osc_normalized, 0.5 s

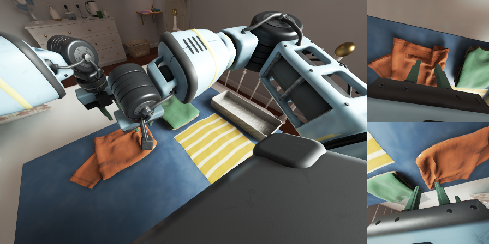R 499 -62 916, 44 1 -90, -2 100 0, 36. L 605 4 914, 4 -5 -100, 6 -100 6, 36. Base. Head -31 49. Camera 205 -41 1231, 56 -34 -75, -52 -85 0

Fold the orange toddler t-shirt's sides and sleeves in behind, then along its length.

[0.037, -0.175, -0.011, 0.154, 0.052, -0.113, 0.34, 0.044, 0.197, -0.007, 0.037, 0.007, -0.094, 0.35, 0.000, 0.000, 0.000, 0.000, 0.000]
